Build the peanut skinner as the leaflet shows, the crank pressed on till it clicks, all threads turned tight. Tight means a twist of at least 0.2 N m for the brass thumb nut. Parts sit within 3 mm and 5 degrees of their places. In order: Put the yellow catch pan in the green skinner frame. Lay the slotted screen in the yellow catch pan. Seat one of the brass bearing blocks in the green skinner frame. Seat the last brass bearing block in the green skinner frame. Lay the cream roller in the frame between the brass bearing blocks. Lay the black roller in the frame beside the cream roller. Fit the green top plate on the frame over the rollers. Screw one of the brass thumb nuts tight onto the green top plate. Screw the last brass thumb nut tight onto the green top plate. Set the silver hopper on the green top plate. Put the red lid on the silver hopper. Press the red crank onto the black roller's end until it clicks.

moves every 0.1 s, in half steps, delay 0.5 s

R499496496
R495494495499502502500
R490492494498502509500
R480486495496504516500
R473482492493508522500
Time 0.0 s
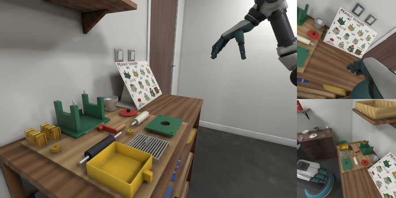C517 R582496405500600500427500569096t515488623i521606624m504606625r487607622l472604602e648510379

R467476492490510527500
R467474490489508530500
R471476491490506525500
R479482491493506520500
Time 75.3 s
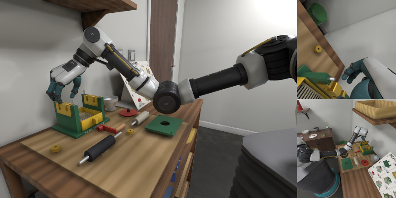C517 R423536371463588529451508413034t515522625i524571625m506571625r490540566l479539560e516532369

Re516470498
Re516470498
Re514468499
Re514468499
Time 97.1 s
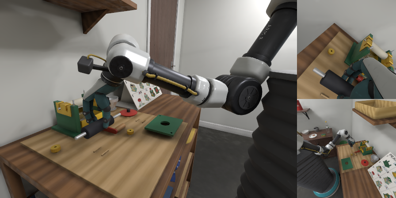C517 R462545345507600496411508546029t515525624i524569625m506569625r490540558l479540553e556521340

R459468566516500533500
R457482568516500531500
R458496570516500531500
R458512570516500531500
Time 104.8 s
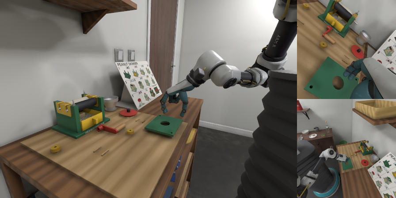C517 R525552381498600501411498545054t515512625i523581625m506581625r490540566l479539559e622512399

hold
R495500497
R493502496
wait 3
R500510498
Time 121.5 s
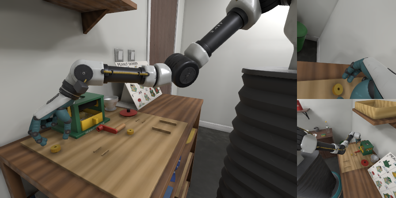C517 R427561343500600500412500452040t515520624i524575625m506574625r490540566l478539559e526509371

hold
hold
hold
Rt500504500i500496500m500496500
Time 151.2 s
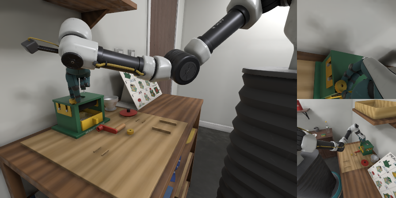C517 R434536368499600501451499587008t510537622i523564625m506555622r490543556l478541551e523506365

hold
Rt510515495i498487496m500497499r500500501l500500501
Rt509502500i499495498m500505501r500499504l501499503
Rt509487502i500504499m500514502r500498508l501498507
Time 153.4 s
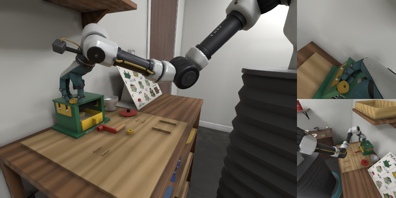C517 R432536367499600500409499542034t515522625i524571625m506572626r490540566l478539560e529512379

R504496499500504500500t500505500i500497500m500494500
R504496499500504500500t500505500i500500499m500500499
R504496499500504500500t500507498i499495499m500496498
R504496499500506500500t502520493i498488497m500489495r500501498l501500498
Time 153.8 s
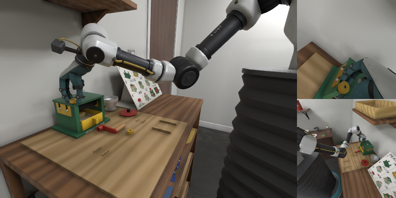C517 R432536367499600500409499542026t515526625i524568625m506567626r490540566l478539560e529512379

R502496500500518500500t504531486i497481494m499482492r500500497
R501496498500532500500t504534484i497480493m499481491l501500497
R501496496500538500500t505535484m499481491r500500497
R501496498500538500500r500500497l501500497
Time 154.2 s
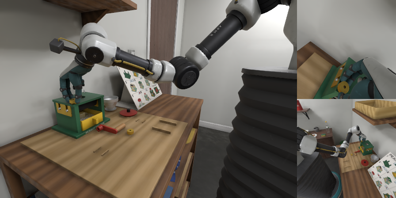C517 R432536367499600500411499545020t515530625i524566626m506564626r490540566l478539560e529512378

R501496498500524500500m499480491r500500497
Rt510535484r500500497l500500498
Rt512535483r500500497l500500498
hold
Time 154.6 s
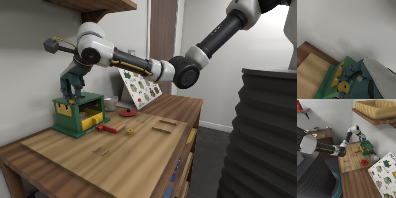C517 R432536367499600500417499555016t513532624i524563625m506564625r490540563l479539558e528511375

Rt513535483i496484494m496479490r499501498l500501498
R503496497500508500500
R501496498500522500500
R501496498500532500500t514535483i497483493r500501499l500501499
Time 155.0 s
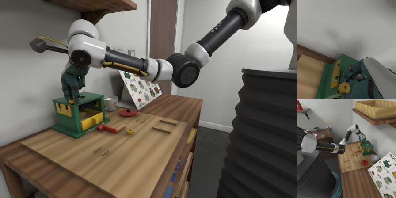C517 R432536367499600500427499569016t510532624i525562625m509564626r491540560l479539555e526509370

R501494498500536500500
R501494498500528500500
R500494498500516500500t516535483r500502499l500501499
hold
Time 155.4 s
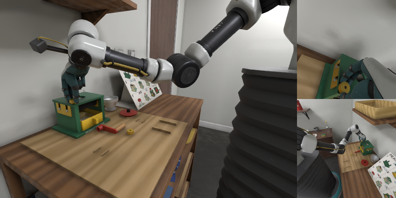C517 R432536367499600500428499570016t511532624i524562625m506564626r490540557l479540552e526509369

hold
R500494498499516502500t518535483i495483493
R500494498499528502500
R500494498500536500500
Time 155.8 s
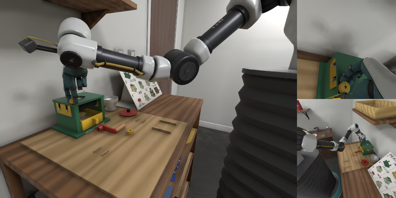C517 R432536367500600501444499583015t509533623i525562625m505564626r490541557l478541551e523505364

R497494497500534500500t519536482i497481493m500482491
R497494497500522500500
R497494497500510502500
Rt521536482i496481492m499482491
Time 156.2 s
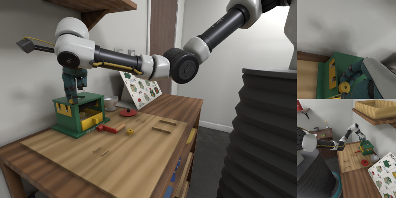C517 R432536367499600500449499586015t509533624i525562625m505563626r490543556l478542551e522504363

hold
hold
Rt512519494i497490497m500491496
Rt499500500i501500500m501500500
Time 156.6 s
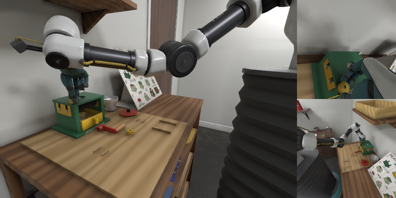C517 R432536367500600501467499594015t509533624i525563625m506562625r490543556l478542551e519499359

Rt500498500i500502500m501502500
R497494497t501496500i500504500m501504500
Rt505489500i500511500m500510500r500499502l500499501
R501494498498500500500t507486500i499511500m500513499r500497503l501497503
Rt505491500i499507500m500510499r500498506l500499504
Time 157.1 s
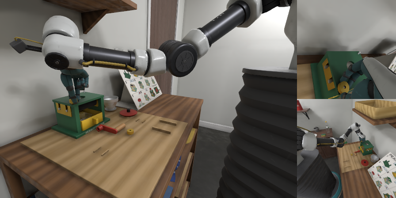C517 R432536367500600501468499595015t509532624i525563625m505562625r490543556l478542551e519499359

Rt503497501m500502500r500499504l500499503
Rl501499506
Rt501501500r500500502
R502494500t501501500
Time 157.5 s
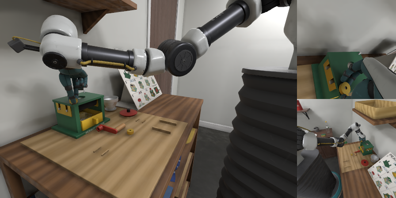C517 R431536367499600501469499595026t509527624i525568625m506568626r490543556l478542551e518498359

R502492500r500500502
R502486500r500500502
R504478501r500500502
R508470500500496500500r500500502
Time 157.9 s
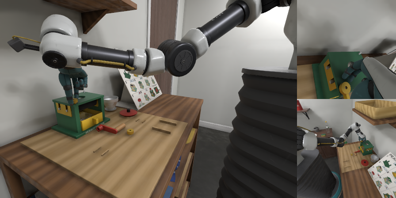C517 R431536366499600500469500595042t514518625i524575625m506576625r490541561l478539556e518499359

R515468500502490500500
R527472500504480499500
R537478499506468499500
R549490500506456499500
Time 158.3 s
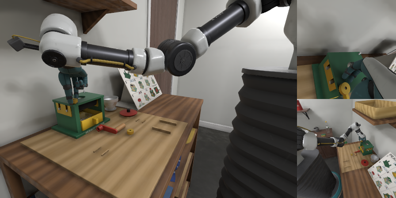C517 R431535367499600500469500595041t515519624i524575625m506575625r490540564l479539559e518498359

R560500500508444498500
R566512500510438498500
R565516498510436498500
R565520498510436498500
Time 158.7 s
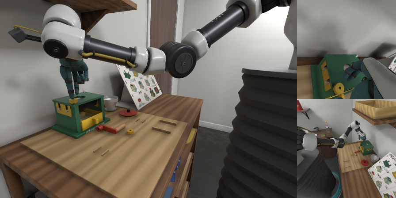C517 R433530367500600501462499593041t515519625i524575625m506575625r490540566l479539559e520501361

R564522499508436498500
R564526501510436498500
R562528499510438498500
R562530499509438496500
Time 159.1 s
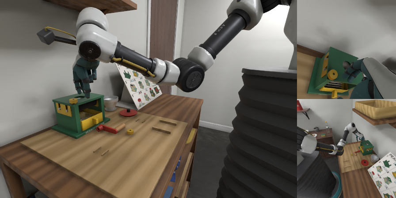C517 R444530367499600507432495573041t515519625i524575625m506575625r490540566l479539559e532514370

R562530499507438496500
R560532500507436496500
R557536498508436498500
R557538498508436498500
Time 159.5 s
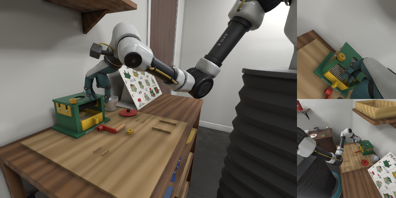C517 R457535367496599513407492535041t515519625i524575625m506575625r490540566l479539559e547523385

R555538499510438498500
R551534500507442496500
R543532500505450497500
R533524498505460497500
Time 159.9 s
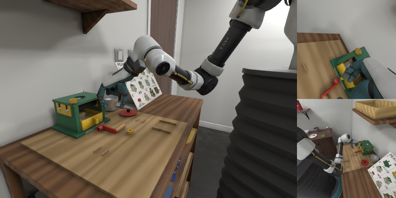C517 R468542367492598517401493491041t515519625i524575625m506575625r490540566l479539559e559523404

R522518499504472499500
R512508497502484500500
hold
hold
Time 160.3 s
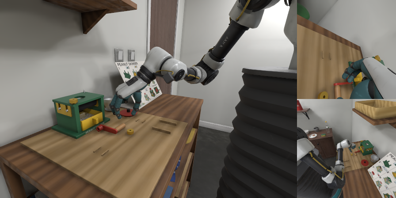C517 R479550368485597519414497450041t515519625i524575625m506575625r490540566l479539559e567514423

hold
hold
hold
R499500496
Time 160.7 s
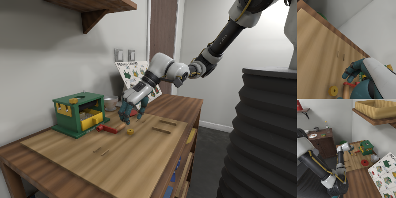C517 R485554368482597518427499432041t515519625i524575625m506575625r490540566l479539559e568507431

R497502495
hold
R499498496
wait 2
R498510500
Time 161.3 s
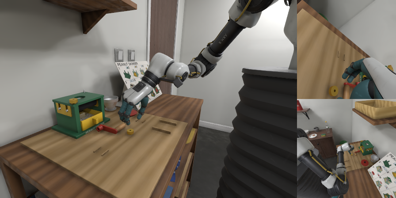C517 R485554368483597518427499432041t515519625i524575625m506575625r490540566l479539559e568507431

R497526503
R493540504
R491546506
R493544506
R495536505
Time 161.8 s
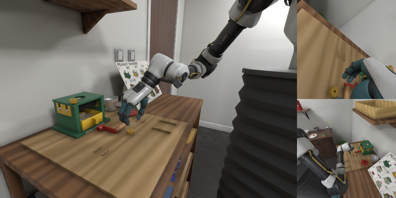C517 R484554367483597518427499432041t515519625i524575625m506575625r490540566l479539559e568508430

R496520501
R498510499
R498504499
hold
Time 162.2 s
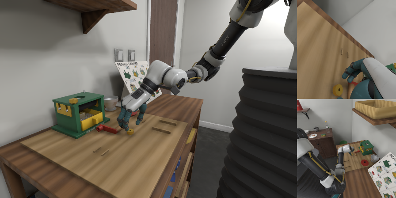C517 R483561369483597518427499432041t515519625i524575625m506575625r490540566l479539559e571512426

hold
hold
Rt500505500i500495500m500495500
hold
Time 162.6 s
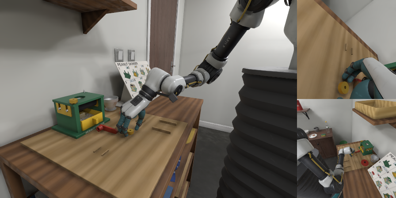C517 R482567370483597518427499432041t515519625i524575625m506575625r490540566l479539559e573515423

Rt500505500i500495500m500495500
Rt500505500i500495500m500495500
Rt500504500i500495500m500495500
Rt500505500i500495500m500495500
Rt500505500i500494500m500495500
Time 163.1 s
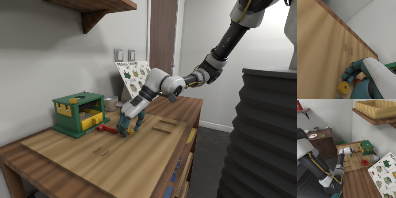C517 R482567370483597518427499432036t515521625i524572625m506572626r490540566l479539559e573515423

Rt500505500i500494500m500494500
Rt500501500i500498500m500499500
Rt501508498i499497499m500497498
Rt501515496i499494498m500495497r500500497l500500498
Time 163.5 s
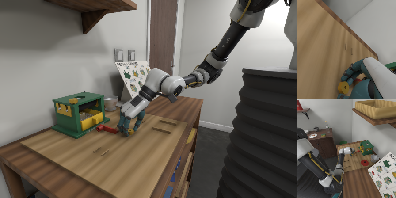C517 R482567370483597518427499432026t515526625i524568626m506567626r490540566l479539559e573515423

Rt502519494i499492497m500492496l501500497
R501494498i499491497
R501488498t502518494i498490497m500491497r500500497l501501497
R499474496t501512497i498493498m500493498
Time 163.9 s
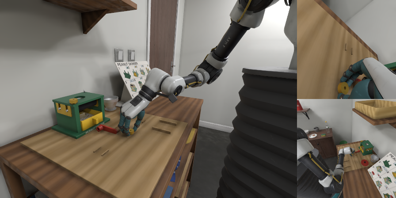C517 R482567370482597518427499432021t515528625i524564626m506564626r490540566l479539559e573515423

R499460496r500500497l500500498
R498446499502498500500r500500497l500500498
R496436501l500500498
R487430505506498499500t502514496i499492498r499501497l500501498
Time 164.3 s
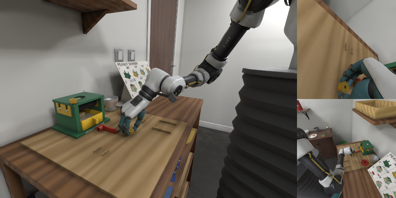C517 R482567370483597518427499432018t515531624i524564625m506563625r490540563l480539557e573514424

R476432510510498498500t502516495m500492497
R461436518514496499500t502518494i499491497l500501499
R449442525516494498500m500491496r500501499l500501499
R436448534517494496500i499490497
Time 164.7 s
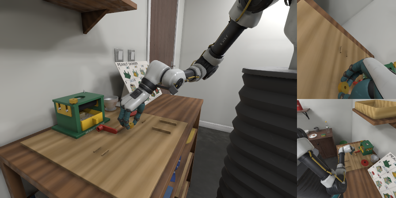C517 R482559370483597518427500431019t515530625i523564625m506563626r491540559l479539554e569510428

R429456538515492494500t501513496i499493498m500493497r500501499l500501499
R424462544513490495500r500501499
R423466546509490494500t502515495r500502499
R421470547505488495500t502517495i498492498m499492497
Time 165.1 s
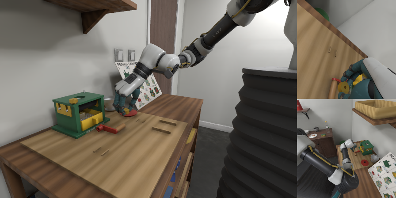C517 R476546374483595525429506430018t515530624i524564625m506563626r490541557l479541552e557495437

R421474547500488494500t502519495i498491498m499491497
R421476548495486497500
R422480550491484498500
R422482552488484501500t502518494i498490497
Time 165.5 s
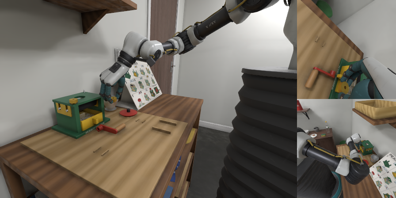C517 R462538383485593533434516427018t515530624i524563625m507563625r490542556l478542551e543480439

R424486552484482504500
R432488548483482506500
R442490541483486506500
R458494529487488505500
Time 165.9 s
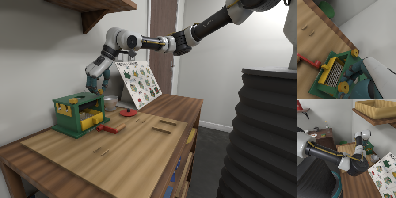C517 R445533393486594531441517421018t515530625i524564626m506563626r490543556l478542551e537482434

R474494519491492506500t502515495i499492497m500492496
R486494510495496505500t502512496m500493497
R497494505499498502500i499493498
Rt502514496m500494498
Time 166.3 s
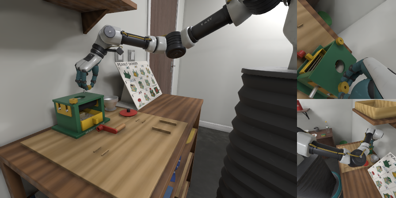C517 R430531403481597518451507413018t515530625i524564626m506563626r490543556l478542551e529485425

hold
R504496499
hold
hold
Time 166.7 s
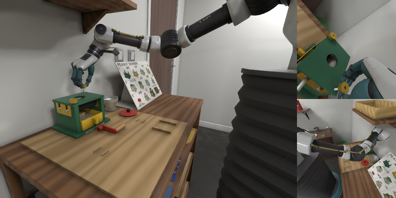C517 R424531406478597511455499411018t515529624i524563625m506563625r490543556l478542551e523484419

R506494499
R508494500
R508494500
hold
hold
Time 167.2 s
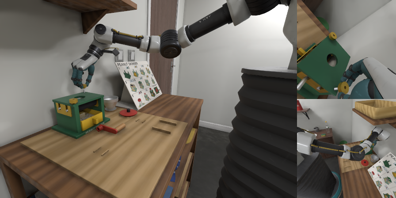C517 R424531406478597511455500411019t515530624i524563626m506563625r490543556l478542551e523484418

hold
R503498497
R501500498500500498500
R501502498497500497500
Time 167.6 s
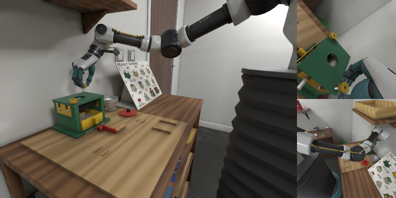C517 R425531407478597511455500411019t515530624i524563626m506563625r490543556l478542551e524484419

R502504500497500497500
R502504500
R504504499
R503502497
R504504499
R504504499
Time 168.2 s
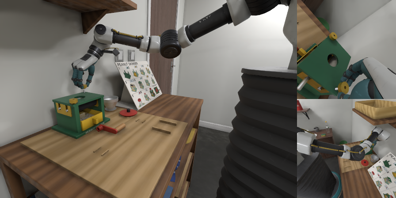C517 R424531406479597510455500411019t515530624i524563626m506563625r490543556l478542551e523485418

R504504499500502500500
R505502497500508500500
R505502497500518500500
R504498499500528500500
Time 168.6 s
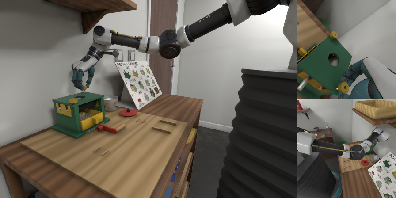C517 R424533406480597510455499411019t515530624i524563626m506563625r490543556l478542551e522485416

R504496499500536500500
R503496497500538500500
R503496497500538500500
R503496497500532500500t503516496i499492498m499492497
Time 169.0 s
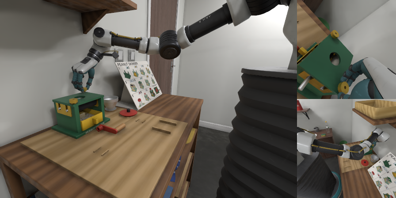C517 R424535406480597510453499412019t515529624i524563626m506563625r490543556l478542551e522486416

R503496497500524500500t503513496i499494498m500493497
Rt503514496i499493498
Rt503513497
R504496499t503514496
